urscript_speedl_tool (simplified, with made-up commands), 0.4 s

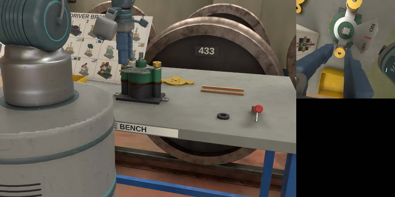R -84 262 1134, 1 100 0, -27 0 -96, 35. Camera 1251, 0 33 94, 100 -1 0

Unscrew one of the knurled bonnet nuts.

speedl(in_tool([-0.032, -0.018, 0.000, 0.00, -0.03, 2.20]), a=5)
rq_move(157)
